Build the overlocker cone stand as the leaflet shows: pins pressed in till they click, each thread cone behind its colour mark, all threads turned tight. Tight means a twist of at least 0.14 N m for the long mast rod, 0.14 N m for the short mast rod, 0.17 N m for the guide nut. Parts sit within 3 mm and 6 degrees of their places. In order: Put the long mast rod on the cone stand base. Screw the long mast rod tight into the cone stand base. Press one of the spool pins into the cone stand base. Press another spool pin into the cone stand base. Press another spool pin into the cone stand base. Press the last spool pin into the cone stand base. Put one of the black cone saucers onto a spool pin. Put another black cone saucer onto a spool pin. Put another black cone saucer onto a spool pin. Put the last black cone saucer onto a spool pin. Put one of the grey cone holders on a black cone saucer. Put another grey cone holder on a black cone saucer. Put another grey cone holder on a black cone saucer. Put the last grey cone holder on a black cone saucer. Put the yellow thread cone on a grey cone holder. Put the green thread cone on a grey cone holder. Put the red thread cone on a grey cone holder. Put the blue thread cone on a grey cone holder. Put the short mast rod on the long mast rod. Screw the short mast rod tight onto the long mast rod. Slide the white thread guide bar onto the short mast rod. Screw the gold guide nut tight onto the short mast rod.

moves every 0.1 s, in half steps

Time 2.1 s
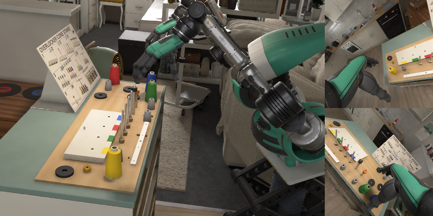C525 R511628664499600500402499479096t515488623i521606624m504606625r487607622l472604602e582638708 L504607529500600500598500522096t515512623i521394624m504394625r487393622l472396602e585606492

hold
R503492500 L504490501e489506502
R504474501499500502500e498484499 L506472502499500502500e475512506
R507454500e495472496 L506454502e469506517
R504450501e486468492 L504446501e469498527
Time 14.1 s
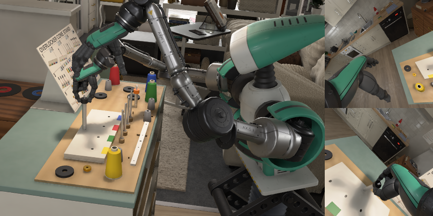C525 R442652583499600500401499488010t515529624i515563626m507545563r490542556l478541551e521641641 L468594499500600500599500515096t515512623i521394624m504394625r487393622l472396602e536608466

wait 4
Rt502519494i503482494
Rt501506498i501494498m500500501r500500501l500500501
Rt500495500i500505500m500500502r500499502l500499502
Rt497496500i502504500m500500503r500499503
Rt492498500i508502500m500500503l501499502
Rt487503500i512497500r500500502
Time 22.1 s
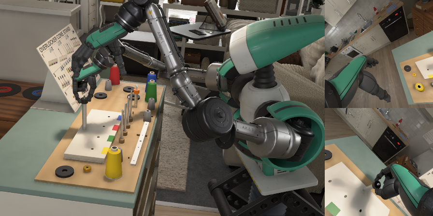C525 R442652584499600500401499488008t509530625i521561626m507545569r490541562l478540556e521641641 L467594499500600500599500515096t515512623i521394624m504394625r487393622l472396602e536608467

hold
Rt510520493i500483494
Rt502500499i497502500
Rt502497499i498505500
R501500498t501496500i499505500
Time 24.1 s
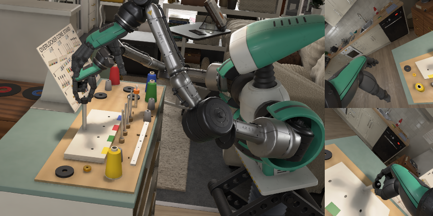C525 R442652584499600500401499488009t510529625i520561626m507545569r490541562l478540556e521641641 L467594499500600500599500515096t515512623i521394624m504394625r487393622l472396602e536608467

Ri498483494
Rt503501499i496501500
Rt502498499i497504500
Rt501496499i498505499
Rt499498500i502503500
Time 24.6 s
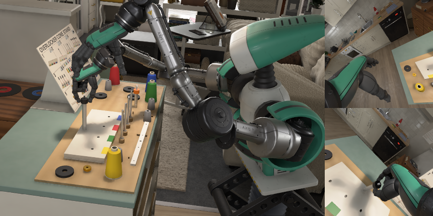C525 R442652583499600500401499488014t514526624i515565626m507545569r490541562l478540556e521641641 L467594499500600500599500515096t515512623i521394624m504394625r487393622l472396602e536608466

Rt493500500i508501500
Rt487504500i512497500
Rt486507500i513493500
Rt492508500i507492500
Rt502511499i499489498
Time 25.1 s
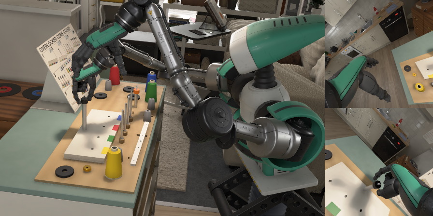C525 R442652584499600500401499488007t499531624i530561626m507545569r490541562l478540556e521641641 L467594499500600500599500515096t515512623i521394624m504394625r487393622l472396602e536608466

Rt511515498i493485495
Rt514516497i492483494
Rt515510499i493487496
Rt515510498i493487495
Rt515511497i493487494
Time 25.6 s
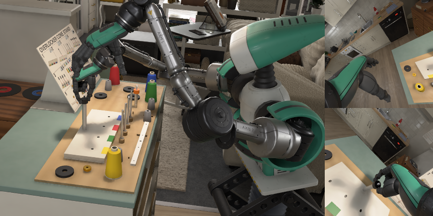C525 R442652584499600500401499488004t504533625i526559626m507545569r490541562l478540556e521641641 L467594499500600500599500515096t515512623i521394624m504394625r487393622l472396602e536608467

Rt514514496i494486493
Rt514516495
Rt513517494i495484493
hold
Rt511519493i497483493
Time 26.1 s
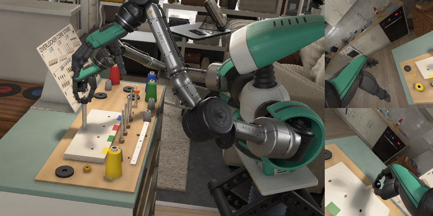C525 R442652584499600500401499488009t511529625i519562626m507545569r490541562l478540556e521641641 L467594499500600500599500515096t515512623i521394624m504394625r487393622l472396602e536608467

hold
Rt503499499i498502500
Rt501496499i499505500
Rt499496500i500505500
Rt495498500i505502500
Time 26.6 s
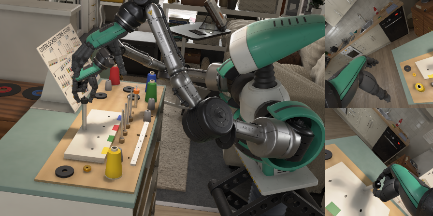C525 R442652584499600500401499488015t515525624i515566626m507545569r490541562l478540556e521641641 L467594499500600500599500515096t515512623i521394624m504394625r487393622l472396602e536608467

Rt489502500i511498500
Rt486506500i513494500
Rt489508500i510493500
Rt498510500i502491499
Rt508514499i495487497
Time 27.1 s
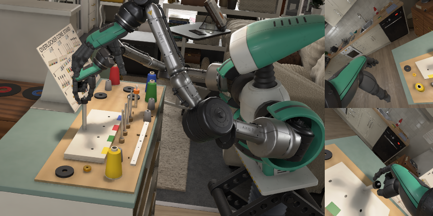C525 R442652584499600500401499488005t500532624i530559626m507545569r490541562l478540556e521641641 L467594499500600500599500515096t515512623i521394624m504394625r487393622l472396602e536608466

Rt513517497i491483494
Rt515511498i493487495
hold
Rt515512498i495487495
Rt514514496i494486494
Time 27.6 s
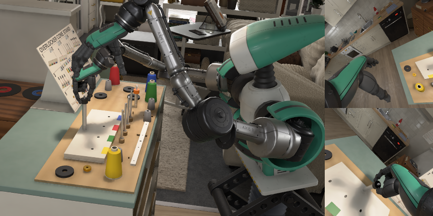C525 R442652584499600500401499488004t504532625i526558626m507545569r490541562l478540556e521641641 L467594499500600500599500515096t515512623i521394624m504394625r487393622l472396602e536608467

Rt514515495
Rt514516494i495485493
Rt513518494i496484493
hold
Rt511520494i498483494
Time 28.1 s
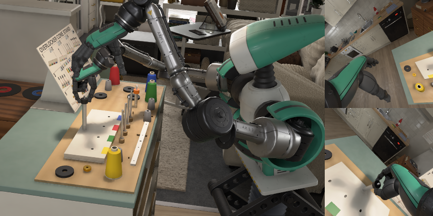C525 R442652584499600500401499488009t512529625i519562626m507545569r490541562l478540556e521641641 L467594499500600500599500515096t515512623i521394624m504394625r487393622l472396602e536608467

Rt504500499i497501500
Rt502497499i498504500
Rt501496499i499505499
Rt498498500i503503500
Rt491500500i508500500
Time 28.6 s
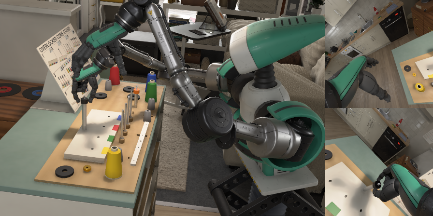C525 R442652583499600500401499488016t514525624i516567625m507545569r490541562l478540556e521641641 L467594499500600500599500515096t515512623i521394624m504394625r487393622l472396602e536608466

Rt487504500i513496500
Rt486507500i512493500
Rt494509500i506492500
Rt504512499i498488498
Rt512516498i492484495
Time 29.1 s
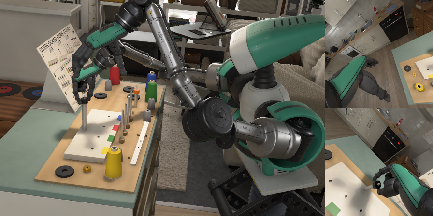C525 R442652584499600500401499488002t501534624i529558626m507545569r490541562l478540556e521641641 L467594499500600500599500515096t515512623i521394624m504394625r487393622l472396602e536608466

Rt513516497i492484494
Rt515511498i493487495
hold
Rt515512497
Rt515514496i494486494
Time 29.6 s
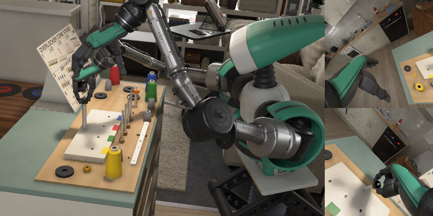C525 R442652584499600500401499488004t504532625i526558626m507545569r490541562l478540556e521641641 L467594499500600500599500515096t515512623i521394624m504394625r487393622l472396602e536608467

Rt515515495i494485493
Rt515516494i494485493
Rt513518494
Rt511519493i497483493
hold
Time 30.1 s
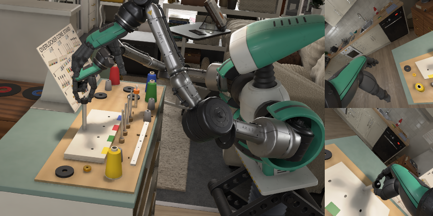C525 R442652584499600500401499488010t512529625i518562626m507545569r490541562l478540556e521641641 L467594499500600500599500515096t515512623i521394624m504394625r487393622l472396602e536608467

Rt502498500i497503500
Rt501496500i499505500
Rt499496500i502505500
Rt494499500i507502500
Rt488503500i512498500
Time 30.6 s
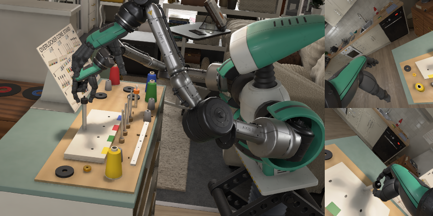C525 R442652583499600500401499488016t513525624i518567626m507545569r490541562l478540556e521641641 L467594499500600500599500515096t515512623i521394624m504394625r487393622l472396602e536608466

Rt486507500i513494500
Rt491508499i509492499
Rt500510499i500490498
Rt509514498i493485496
Rt513516497i491483494
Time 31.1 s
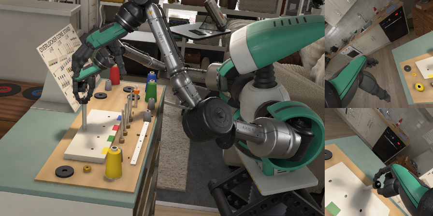C525 R442652584499600500401499488001t501535624i528557625m507545569r490541562l478540556e521641641 L467594499500600500599500515096t515512623i521394624m504394625r487393622l472396602e536608466

Rt515510499i494487496
Rt515510498
Ri494487495
Rt513513496i493486493
Rt513514495i493485493
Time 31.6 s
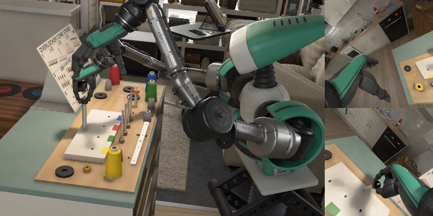C525 R442652584499600500401499488005t506532625i524560626m507545569r490541562l478540556e521641641 L467594499500600500599500515096t515512623i521394624m504394625r487393622l472396602e536608467

Rt514516494
Ri496484494
Rt512519494
Rt510520494
Rt503500500i498502500
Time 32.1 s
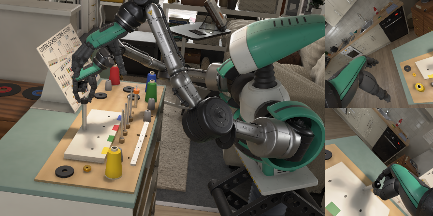C525 R442652584499600500401499488010t514528625i517562626m507545569r490541562l478540556e521641641 L467594499500600500599500515096t515512623i521394624m504394625r487393622l472396602e536608467

Rt501497499i498505499
Rt500496499i499505499
Rt496498500i504503500
R500500500t490501500i510499500
Rt486505500i513495500
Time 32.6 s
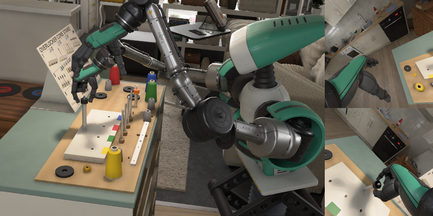C525 R442652583499600500401499488016t510525624i520567626m507545569r490541562l478540556e521641641 L467594499500600500599500515096t515512623i521394624m504394625r487393622l472396602e536608466

Rt488507500i512493500
Rt496509500i504491500
Rt506513499i496487498
Rt513517497i491483494
Rt516511498i493487495
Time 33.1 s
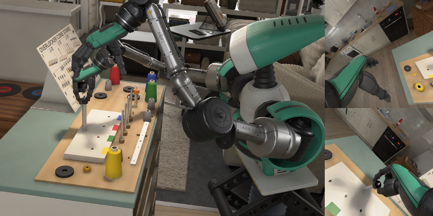C525 R442653583499600500401499488001t501535624i528557626m507545569r490541562l478540556e521641641 L467594499500600500599500515096t515512623i521394624m504394625r487393622l472396602e536608467

hold
Rt515511498i494487495
Rt514513497i494486494
Rt514515495i494486493
Ri494485493
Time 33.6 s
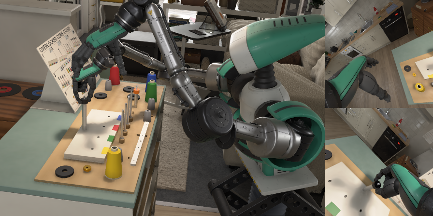C525 R442652584499600500401499488007t507531625i524560626m507545569r490541562l478540556e521641641 L467594499500600500599500515096t515512623i521394624m504394625r487393622l472396602e536608467

Rt513517494
Rt512519493
Ri499483494
Rt503500499i497501500
Rt501498500i497503500
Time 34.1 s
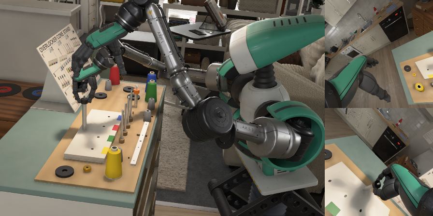C525 R442653584499600500401499488011t514528625i517563626m507545569r490541562l478540556e521641641 L467594499500600500599500515096t515512623i521394624m504394625r487393622l472396602e536608467

Rt501496500i499505500
Rt499498500i502503500
Rt493500500i507501500
Rt487504500i512497500
Rt486507500i513494500
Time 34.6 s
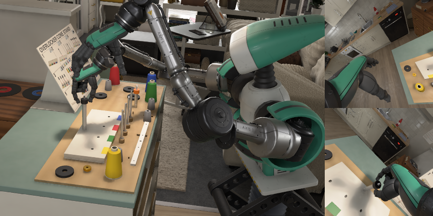C525 R442652583499600500401499488015t507526625i523566626m507545569r490541562l478540556e521641641 L467594499500600500599500515096t515512623i521394624m504394625r487393622l472396602e536608466

Rt492508499i507492499
Rt502511499i499489498
Rt511515498i493485496
Rt514516497i492483494
Rt515511498i493487495
